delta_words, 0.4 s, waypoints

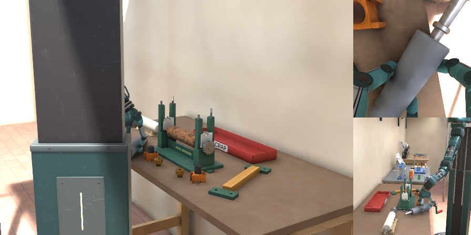R -179 545 1725, 0 100 0, -97 0 23, 65, tips 0 -34 159, 38 22 153, -38 22 153. Base. Camera 574, 0 24 97, 100 -1 0

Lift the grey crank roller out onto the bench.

R up 3 near 1 tipaway 0 open 76t500466494i541523493m460523493 B500500500
